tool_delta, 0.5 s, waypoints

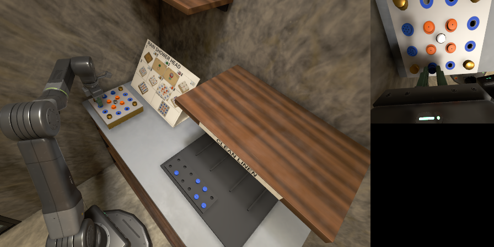R -381 728 658, 0 100 0, 67 0 -74, 19. Base. Camera 803, 8 79 60, 100 -10 0

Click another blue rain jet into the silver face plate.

R500502500500500500481 B500500500
